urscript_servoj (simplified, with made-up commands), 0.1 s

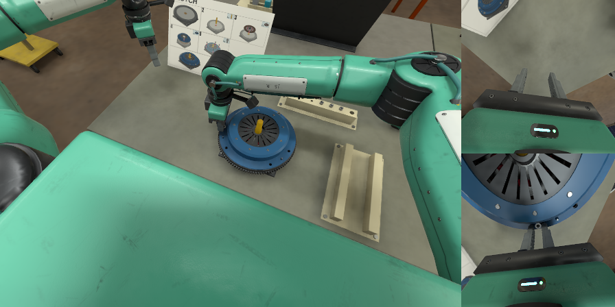R joints 88 -10 -101 84 -91 78 -7, 455 207 886, -1 2 -100, -98 -19 1, 16. L joints 96 73 -96 97 92 -90 -23, 552 492 991, -1 -1 -100, -74 -68 1, 46. Torso joints 627. Base. Camera 114 28 1399, 44 19 -88, 40 -92 0
right: servoj([1.5293, -0.1722, -1.7648, 1.4630, -1.5813, 1.3596, -0.1254])
right: rq_move(218)
left: servoj([1.6828, 1.2729, -1.6716, 1.7013, 1.6119, -1.5776, -0.3995])
left: rq_move(149)
set_torso([0.627])
set_base([0.000, 0.000, 0.0000])

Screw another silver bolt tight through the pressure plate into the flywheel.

right: servoj([1.5344, -0.1564, -1.7706, 1.4893, -1.5897, 1.3596, -0.2357])
right: rq_move(220)
left: servoj([1.6820, 1.2749, -1.6720, 1.6998, 1.6123, -1.5769, -0.4023])
set_base([0.000, 0.000, -0.0006])
